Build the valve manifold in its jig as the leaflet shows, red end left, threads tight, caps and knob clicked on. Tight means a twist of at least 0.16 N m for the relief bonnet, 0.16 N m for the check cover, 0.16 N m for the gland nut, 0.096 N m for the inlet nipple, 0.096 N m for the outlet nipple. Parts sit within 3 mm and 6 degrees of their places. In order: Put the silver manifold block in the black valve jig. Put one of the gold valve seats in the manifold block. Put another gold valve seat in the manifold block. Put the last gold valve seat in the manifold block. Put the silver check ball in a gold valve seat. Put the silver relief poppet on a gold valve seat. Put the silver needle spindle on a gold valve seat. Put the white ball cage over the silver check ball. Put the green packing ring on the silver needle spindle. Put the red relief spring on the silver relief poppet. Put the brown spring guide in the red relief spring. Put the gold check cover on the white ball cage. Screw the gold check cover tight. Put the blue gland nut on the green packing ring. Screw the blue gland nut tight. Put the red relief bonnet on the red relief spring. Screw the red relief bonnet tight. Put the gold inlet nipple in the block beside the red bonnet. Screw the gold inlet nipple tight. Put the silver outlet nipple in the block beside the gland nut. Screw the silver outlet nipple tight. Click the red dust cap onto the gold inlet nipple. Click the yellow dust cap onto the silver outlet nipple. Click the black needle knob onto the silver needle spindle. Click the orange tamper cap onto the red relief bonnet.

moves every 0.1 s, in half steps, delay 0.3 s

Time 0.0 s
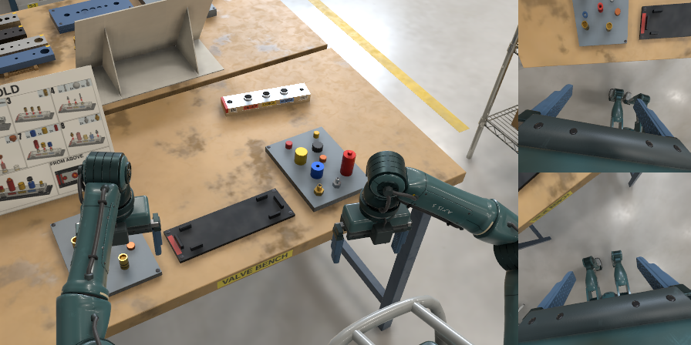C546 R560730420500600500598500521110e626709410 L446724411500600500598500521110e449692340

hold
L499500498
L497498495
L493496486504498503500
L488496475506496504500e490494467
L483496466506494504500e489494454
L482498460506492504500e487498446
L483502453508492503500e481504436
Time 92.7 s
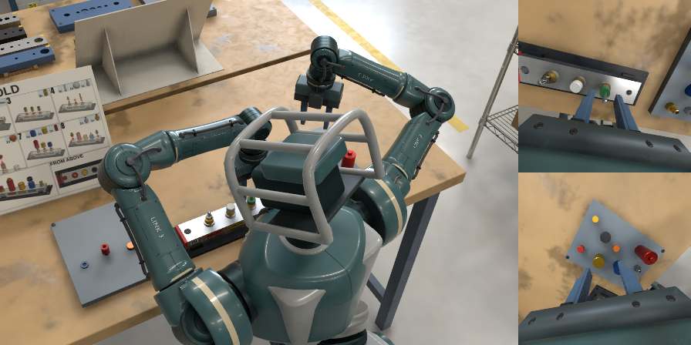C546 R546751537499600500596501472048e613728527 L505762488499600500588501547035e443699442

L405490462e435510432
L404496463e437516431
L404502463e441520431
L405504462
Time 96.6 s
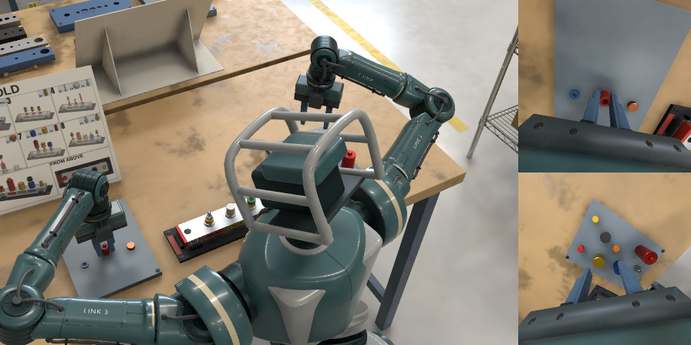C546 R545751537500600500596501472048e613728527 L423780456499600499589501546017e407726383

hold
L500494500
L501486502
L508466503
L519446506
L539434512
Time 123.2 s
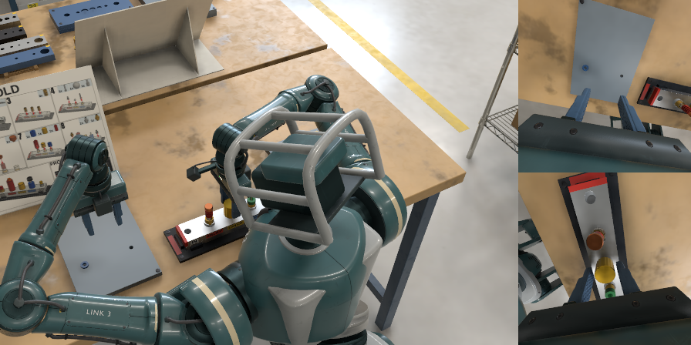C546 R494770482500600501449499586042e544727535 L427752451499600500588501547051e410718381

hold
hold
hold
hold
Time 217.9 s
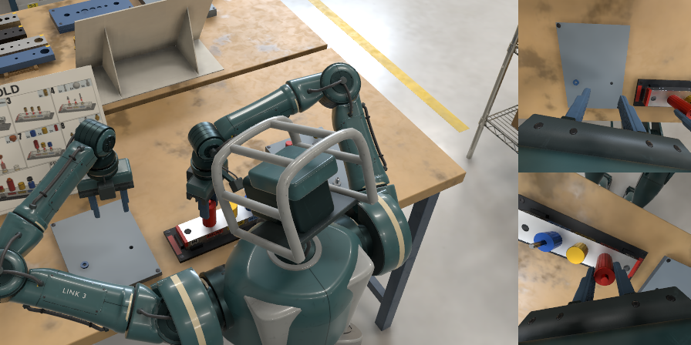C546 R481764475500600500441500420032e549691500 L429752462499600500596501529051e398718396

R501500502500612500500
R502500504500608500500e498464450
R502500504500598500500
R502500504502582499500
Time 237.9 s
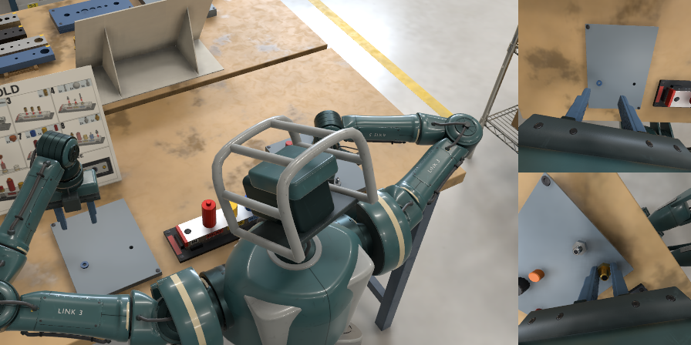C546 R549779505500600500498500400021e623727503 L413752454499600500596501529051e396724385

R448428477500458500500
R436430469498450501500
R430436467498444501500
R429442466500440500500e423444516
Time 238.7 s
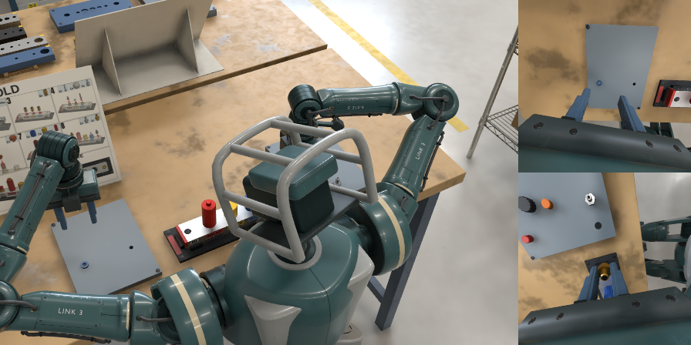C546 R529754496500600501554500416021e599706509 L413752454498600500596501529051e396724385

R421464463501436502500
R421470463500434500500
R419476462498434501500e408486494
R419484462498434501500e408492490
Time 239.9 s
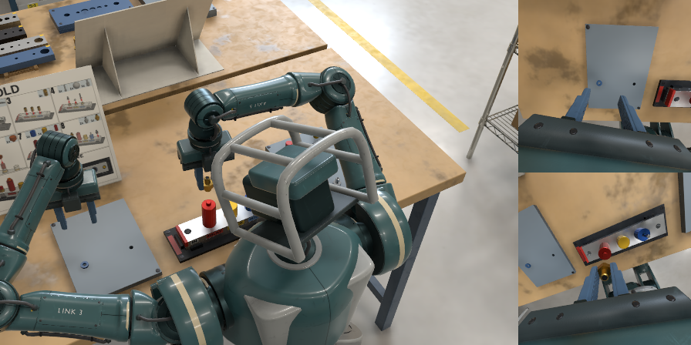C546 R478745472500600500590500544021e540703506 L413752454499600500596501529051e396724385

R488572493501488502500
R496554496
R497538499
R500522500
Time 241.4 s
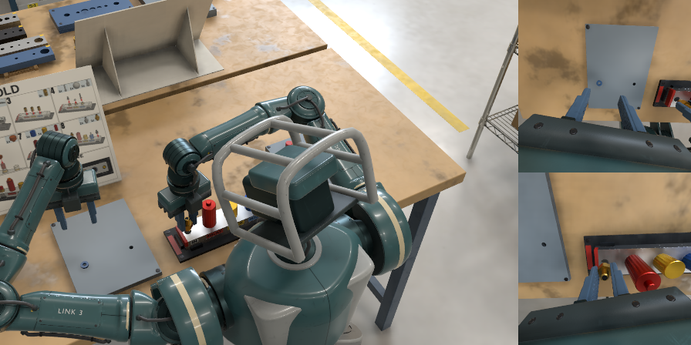C546 R469770468500600500577500564021e533715508 L413752454499600500596501529051e396724385

R500508500
hold
hold
hold
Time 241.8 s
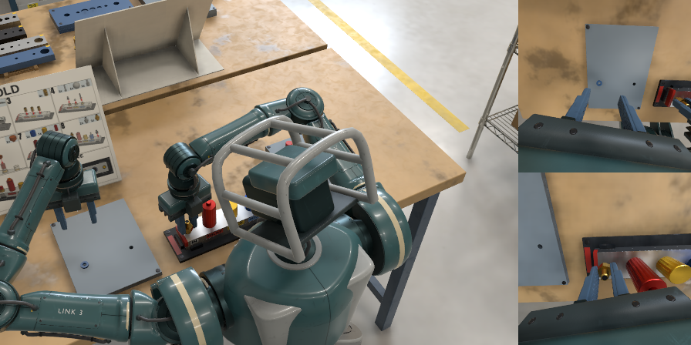C546 R469773468499600500577500564021e532716508 L413752454499600500596501529051e396724385

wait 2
R500500500499546498500
R500500500499592498500e505476491
R500500500500610500500
R500500500500612500500
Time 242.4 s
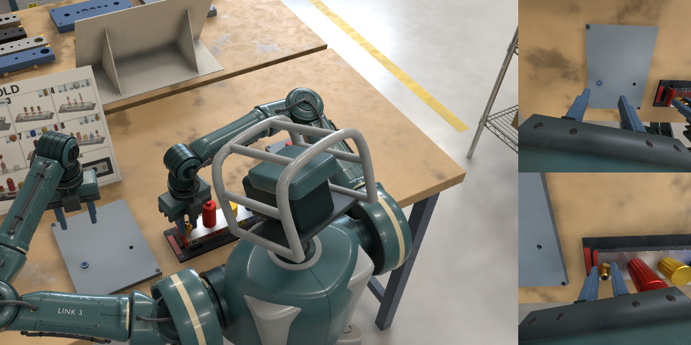C546 R469773468500600500589500545021e532716508 L413752454499600500596501529051e396724385

R500500500500612500500
R500500500500610500500e504468485
R500500500500610500500
R500500500500612500500
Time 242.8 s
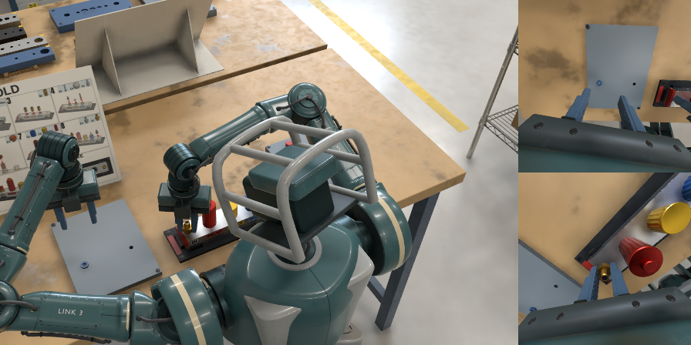C546 R469773468500600500597500474021e533710506 L413752454499600500596501529051e396724385

R501500502500612500500e504466480
R501500502500612500500
R501500502500612500500
R499500503500612500500
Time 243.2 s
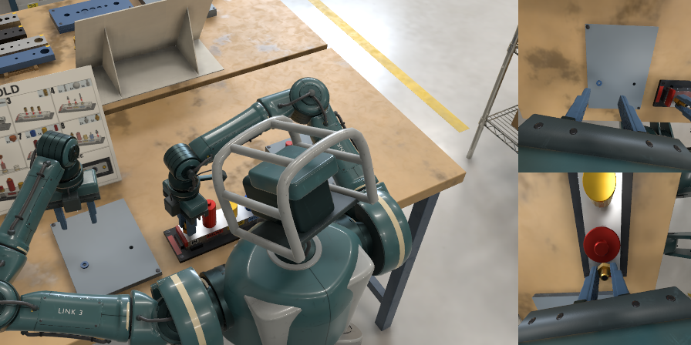C546 R469773468500600500546500411021e534703502 L413752454499600500596501529051e396724385

R499500503500612500500e501464466
R499500503500612500500
R499500503500612500500
R499500503500612500500
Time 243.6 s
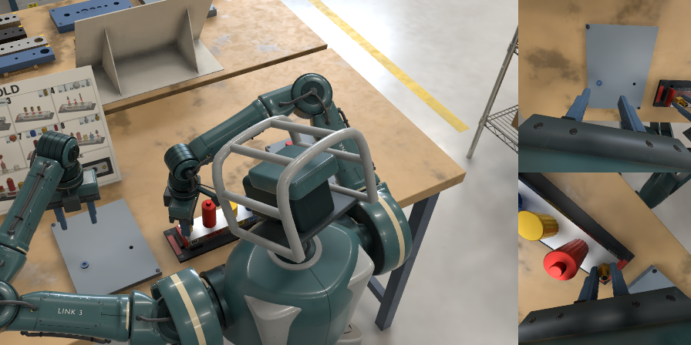C546 R469773468500600500456500410021e535695496 L413752454499600500596501529051e396724385

R499500503500612500500
R500500504500612500500
R500500504500612500500e497466448
R502500504500610500500
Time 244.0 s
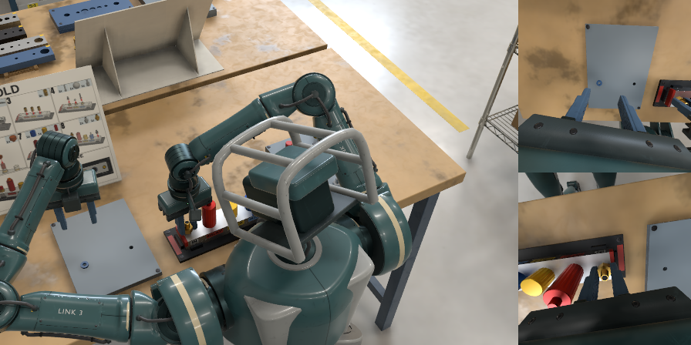C546 R469773468500600500404499473021e535688488 L413752454499600500596501529051e396724385

R500500504502598499500e496480460
R502500504502582499500e497492481
R502500504500556500500
R502500504500532500515
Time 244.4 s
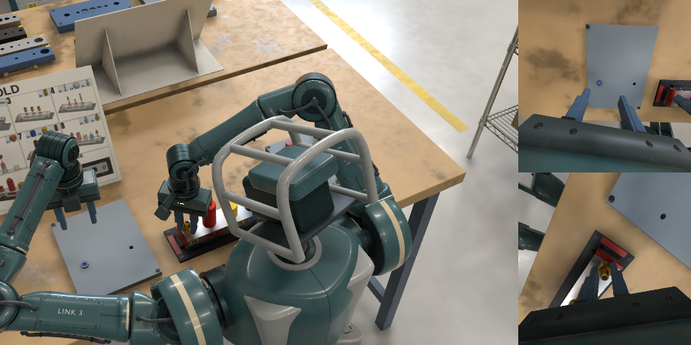C546 R469773468500600500408500540021e534682478 L413752453499600500596501529051e396724385

R502500504502512499512
hold
R500500500500500500500
R499500498500492500500
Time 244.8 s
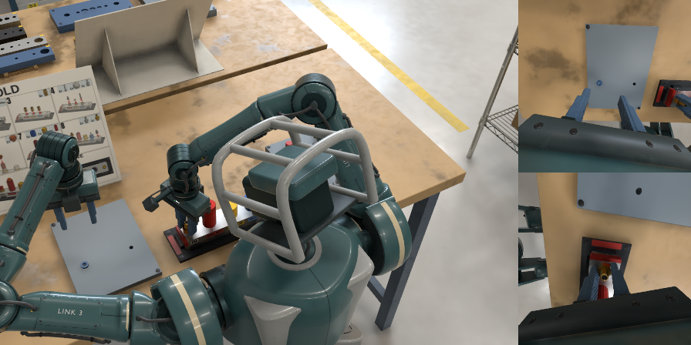C546 R469773468500600500424500565032e534682476 L413752454499600500596501529051e396724385

R500500500500454500500
R500500500500414500500
R500500500499396498500
R500500500499394498500
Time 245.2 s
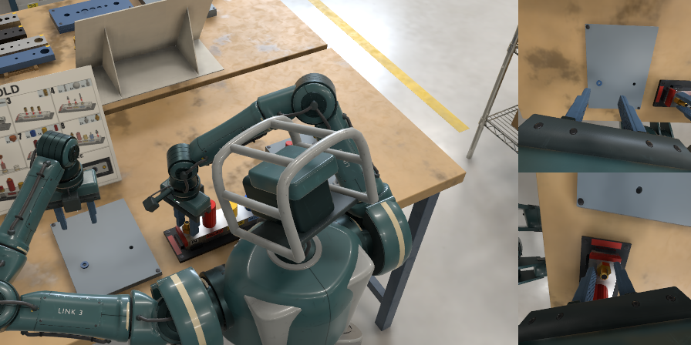C546 R469773468500600500411500545033e534682478 L413752454499600500596501529051e396724385

R500500500500392500500
R499502498500392500500
R499502498500392500500
R500500500500392500500
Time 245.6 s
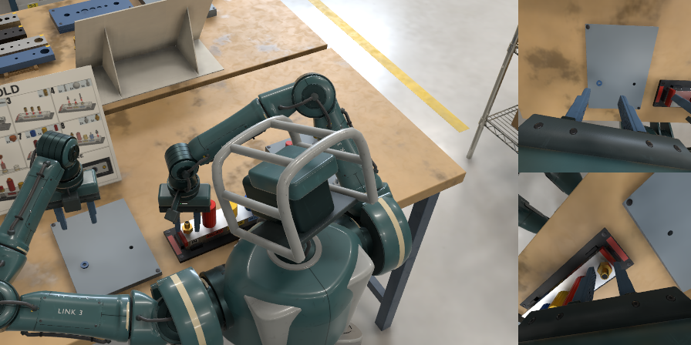C546 R469773469500600500403500477033e535689489 L413752454499600500596501529051e396724385

R500500500500394500500
R500500500500394500500e500530527
R500500500498392501500
R502500499498392501500
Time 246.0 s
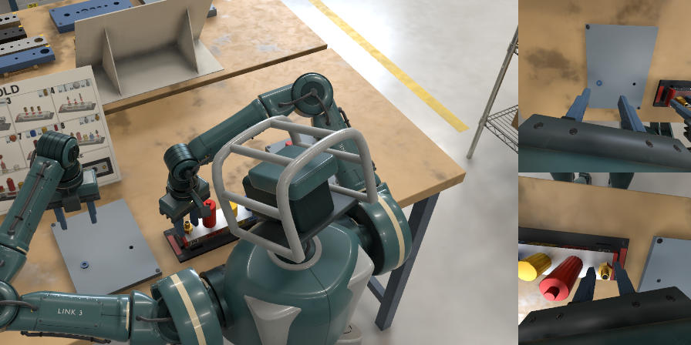C546 R469773468500600500458500409033e534696497 L413752454499600500596501529051e396724385

R502500499500392500500
R499500498500394500500e495526516
R499500498500394500500
R500500500500392500500
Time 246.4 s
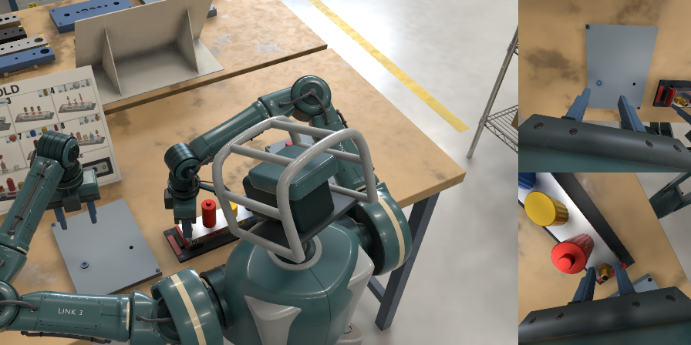C546 R469773469500600500527500404033e534704502 L413752454499600500596501529051e396724385

R500502500500392500500
R500502500500392500500
R500500500500392500500
R500500500500392500500e497522508
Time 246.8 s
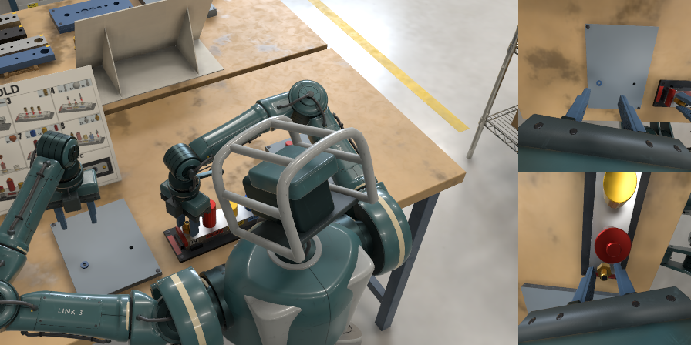C546 R469773468500600500592500461033e533710506 L413752454499600500596501529051e396724385

R500500500500392500500
R499500498500392500500
R500500500500392500500
R500500500500392500500
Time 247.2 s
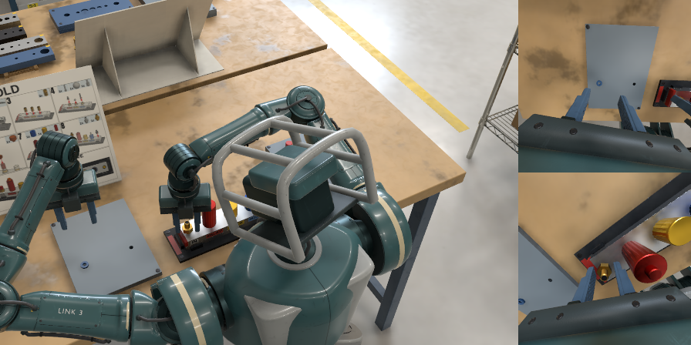C546 R469773468500600500595500530033e533716508 L413752454499600500596501529051e396724385

R500500500500392500500e496518504
R500500500500400500500
R501500497500438500500
R499502498500476500500
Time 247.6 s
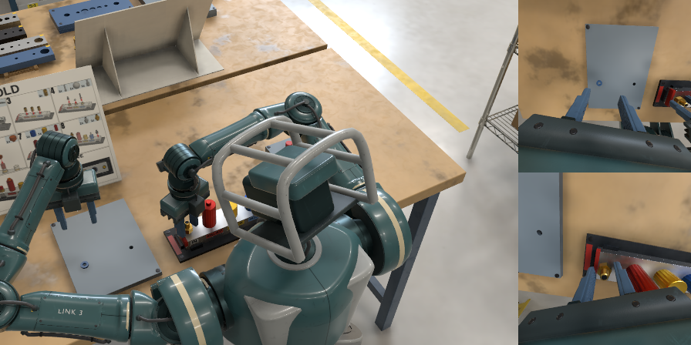C546 R469773469500600500544500590033e532721510 L413752454499600500596501529051e396724385

R500500500
R501500502500500500467
R500500500500502500500
hold
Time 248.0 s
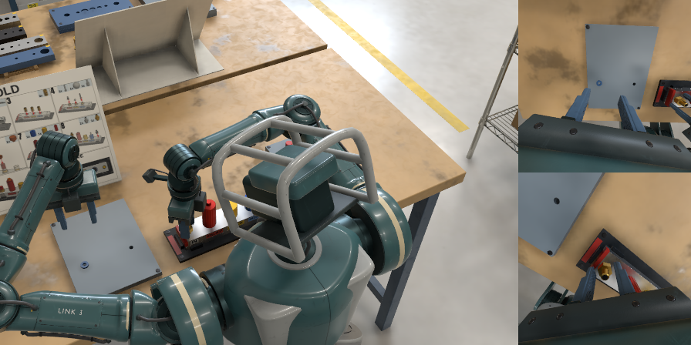C546 R469773468500600500517500599032e531722510 L413752454499600500596501529051e396724385

hold
hold
hold
R500500500500544500500
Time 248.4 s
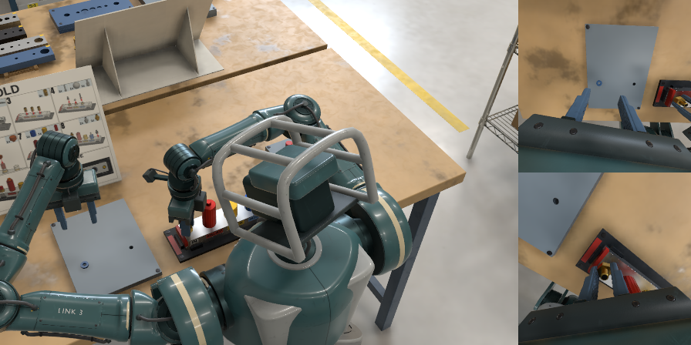C546 R469773468500600500517500598021e531722510 L413752454499600500596501529051e396724385

R500500500500590500500
R500500500500608500500e503474492
R500500500500608500500
R500500500500608500500
R500500500500608500500
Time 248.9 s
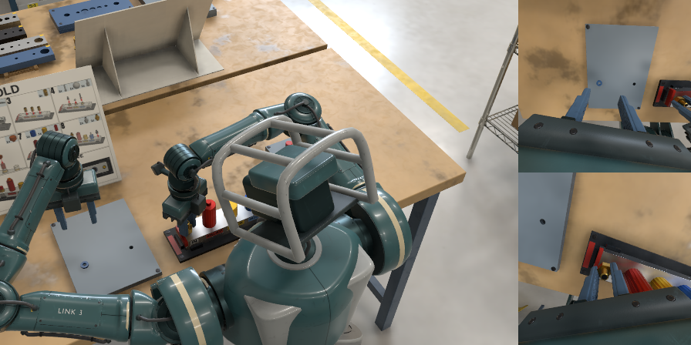C546 R469773468499600500565501576021e532719509 L413752454499600500596501529051e396724385

R501500502499608498500
R501500502499608498500e504472489
R501500502502608499500
R501500502502608499500
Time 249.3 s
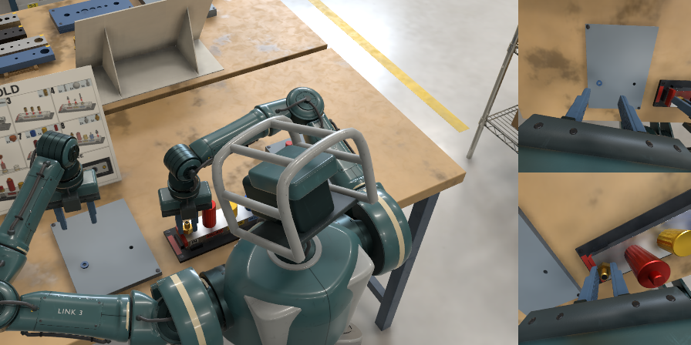C546 R469773468499600500600501506021e533715508 L413752454499600500596501529051e396724385

R501500502499608498500
R501500502500608500500e503468483
R503500501500608500500
R503500501499608498500
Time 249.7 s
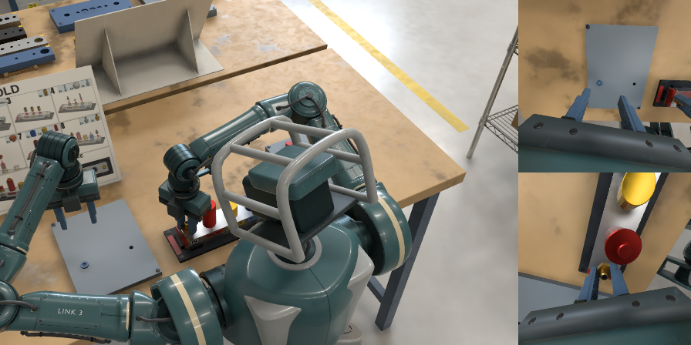C546 R469773468499600500574500433021e533709505 L413752454499600500596501529051e396724385

R503500501499608498500
R503500501500608500500e503464474
R503500501499610498500
R503500501499608498500
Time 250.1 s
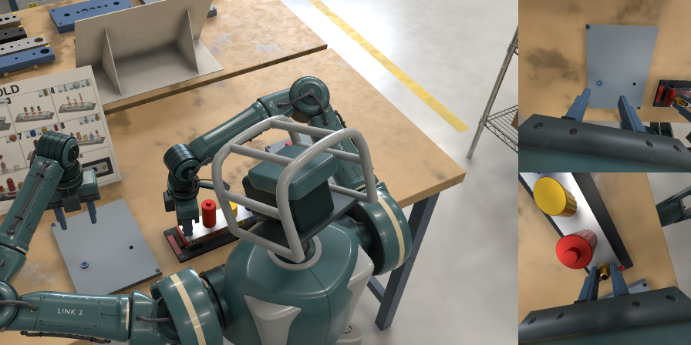C546 R469774468499600500492500400021e534702501 L413752454499600500596501529051e396724385

R503500501500608500500
R503500501500608500500e500464464
R503500501499608498500
R503500501500608500500
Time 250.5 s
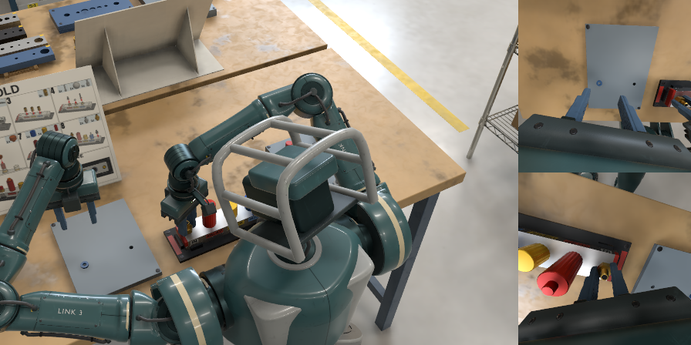C546 R469774468499600500429499429021e535695495 L413752454499600500596501529051e396724385

R501500502500608500500
R501500502500606500500
R501500502500596500500
R501500502500582500500
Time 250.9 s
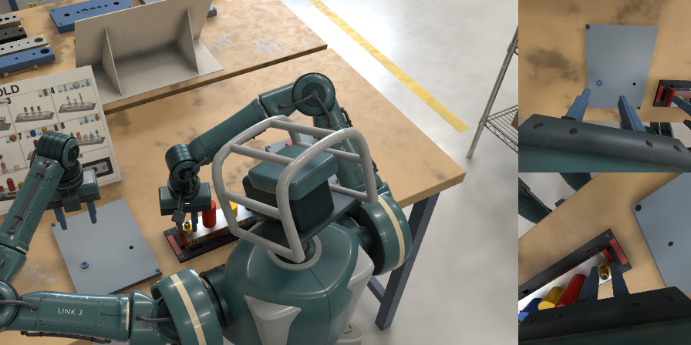C546 R469774468500600500400500502021e534687487 L413752454499600500596501529051e396724385

R501500502500556500500
R501500502500530500515
R499500503500512500512
R499500503500504500500
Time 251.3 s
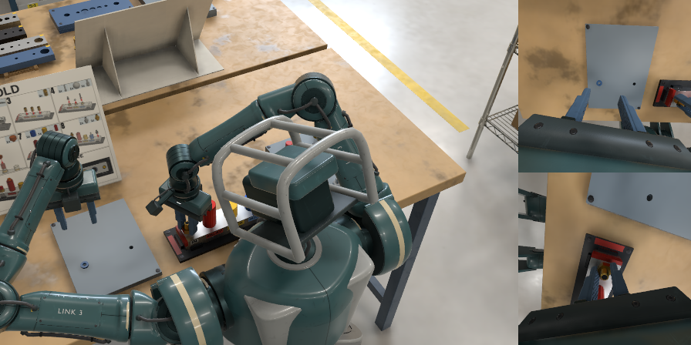C546 R469774468500600500419500558021e534683480 L413752454499600500596501529051e396724385

hold
R501500497500492500500
R501500497500454500500
R500500500500414500500
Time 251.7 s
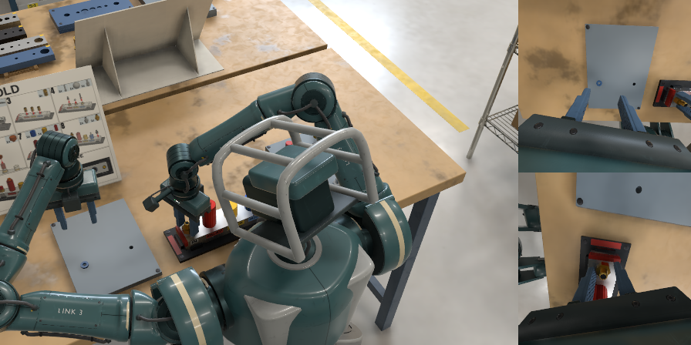C546 R469774469500600500422500563033e534683479 L413752454499600500596501529051e396724385

R500500500500396500500
R500500500500392500500
R500500500500392500500e501528538
R500500500500394500500
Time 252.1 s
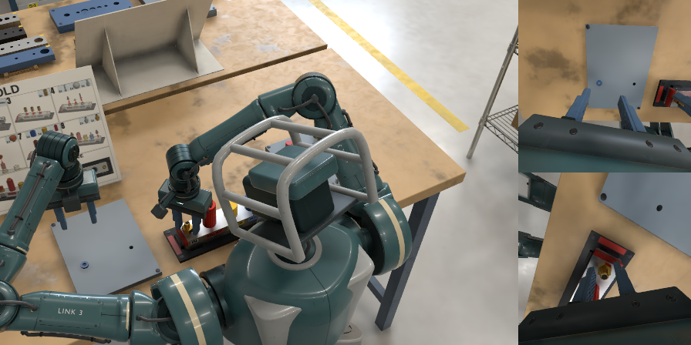C546 R469774468500600500401500515033e534687486 L413752454499600500596501529051e396724385

R500502500500392500500
R500502500500392500500
R500500500500392500500
R499500498500392500500
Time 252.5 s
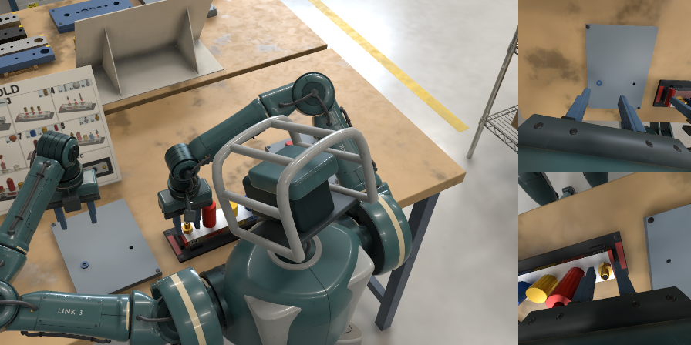C546 R469774469500600500427500431033e535693494 L413752454499600500596501529051e396724385

R500500500500394500500
R500500500500394500500e498528519
R500500500500392500500
R499500498500392500500
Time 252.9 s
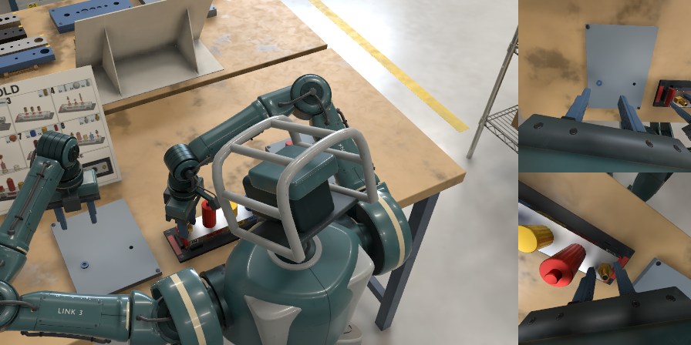C546 R469774469500600500489500401033e534701501 L413752454499600500596501529051e396724385

R500500500500392500500
R500500500500392500500
R502502499500392500500e497526513
R502502499500392500500
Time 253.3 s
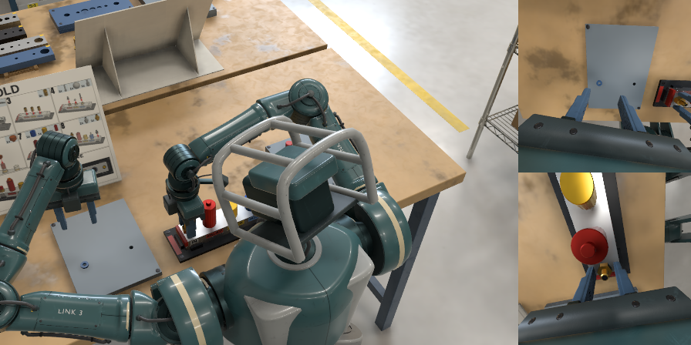C546 R469774469500600500564500423033e533708505 L413752454499600500596501529051e396724385

R500500500500392500500
R499500498500394500500
R499500498500392500500
R500500500500392500500e496520506
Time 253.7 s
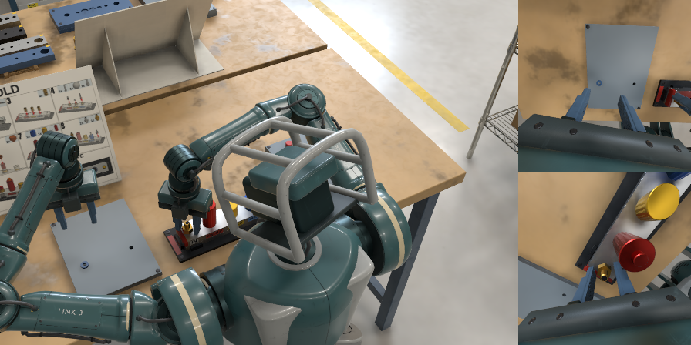C546 R469774469500600500600500493033e533714507 L413752454499600500596501529051e396724385

R500500500500392500500
R500500500500392500500
R500500500499392498500
R500500500500400500500
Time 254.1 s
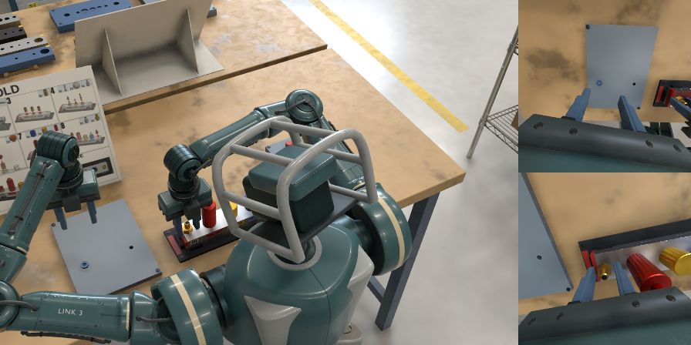C546 R469774468499600500567500574033e532719509 L413752454499600500596501529051e396724385

R499500498500436500500
hold
R500500500
R500500500500500500467
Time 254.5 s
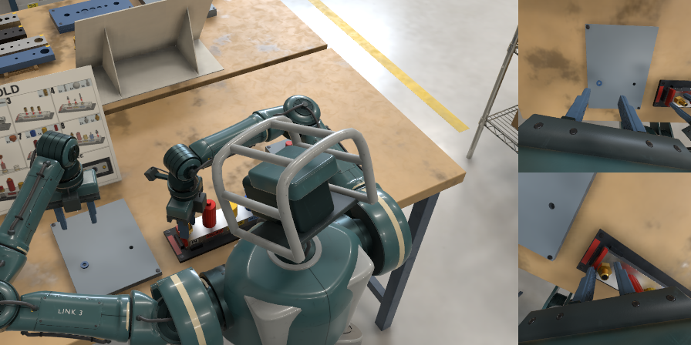C546 R469774468500600500515500599033e531723510 L413752454499600500596501529051e396724385

hold
R500500500
hold
hold
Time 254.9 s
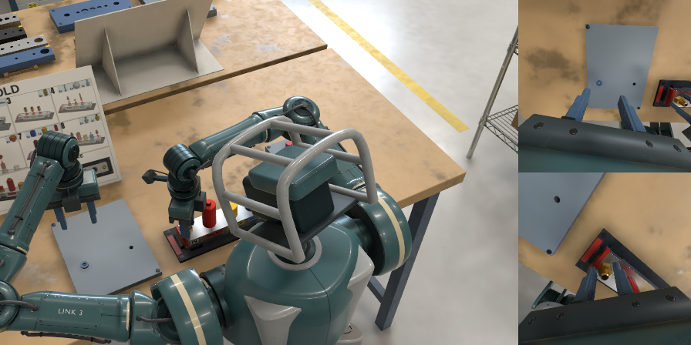C546 R469774469500600500515500599022e531723510 L413752454499600500596501529051e396724385

hold
R500500500500546500500e503482496
R500500500500590500500
R500500500500608500500
R500500500500608500500
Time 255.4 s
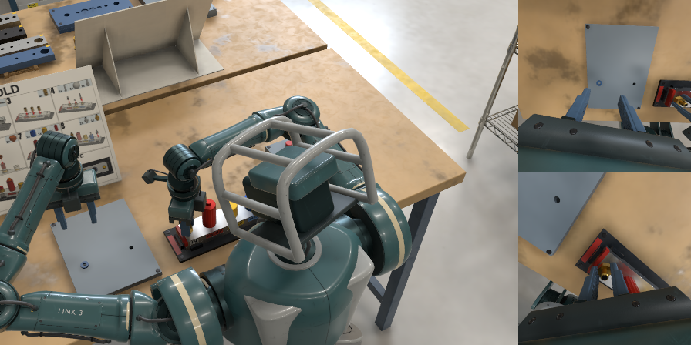C546 R469774469500600500528500596021e531722510 L413752454499600500596501529051e396724385

R500502500500610500500
R500502500500610500500
R500502500500608500500e505472491
R500502500500608500500
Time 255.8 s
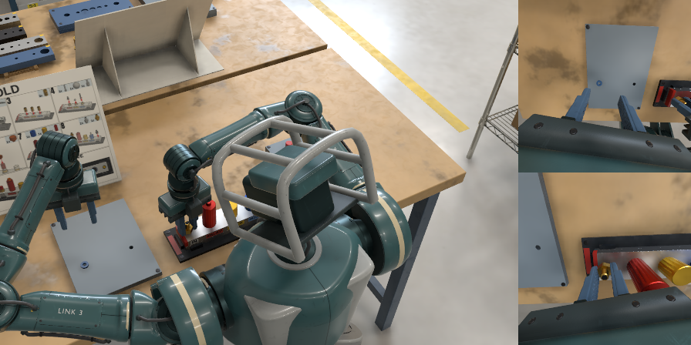C546 R469774468500600500589500546021e532718509 L413752454499600500596501529051e396724385

R501502502500608500500
R501502502500608500500
R501502502500610500500
R501502502499610498500e503468483
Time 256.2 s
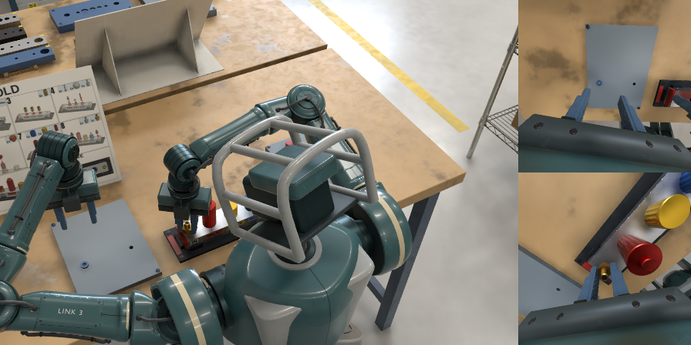C546 R469774468499600500595501468021e533712507 L413752454499600500596501529051e396724385

R501502502499608498500
R501502502500608500500
R503502501500608500500
R503502501499610498500
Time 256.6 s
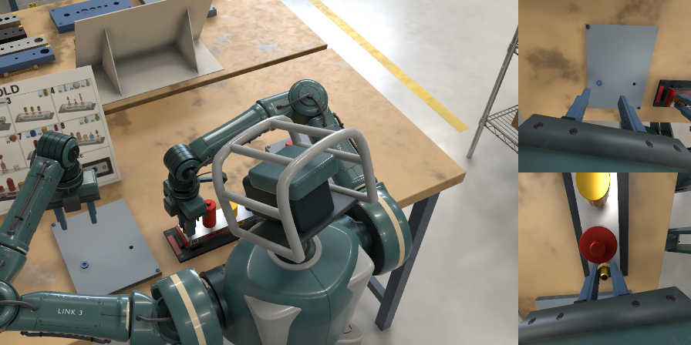C546 R469774468499600500542500409021e534706504 L413752454499600500596501529051e396724385

R503500501499610498500e502464472
R501500502500608500500
R501500502500608500500
R501500502500608500500
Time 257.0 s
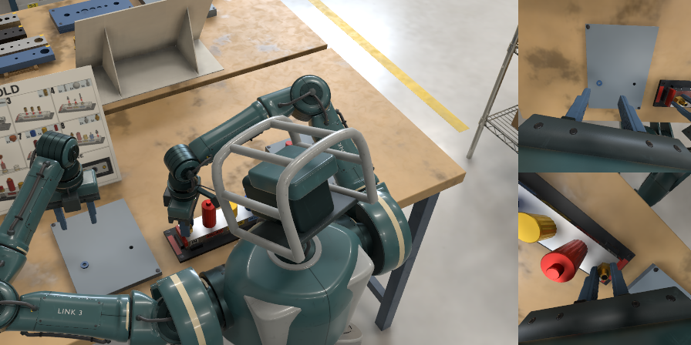C546 R469774468499600500463500407021e534699499 L413752454499600500596501529051e396724385

R501500502500608500500
R501500502500610500500
R501500502500610500500
R501500502500606500500e497468453
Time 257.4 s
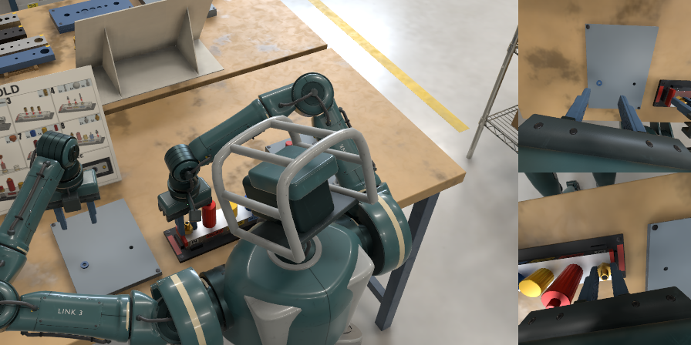C546 R469774468499600500407499463021e535692492 L413752454499600500596501529051e396724385

R501500502500596500500
R501500502500582500500
R501500502500556500500
R501500502500530500514
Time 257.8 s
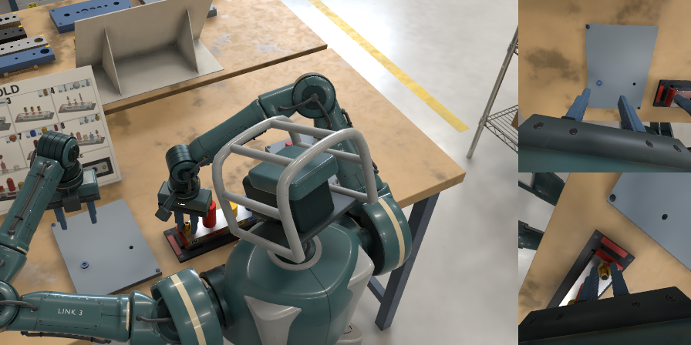C546 R469774468499600500408500539021e534685483 L413752454499600500596501529051e396724385

R501500502500512500512
hold
hold
R500500500500492500500
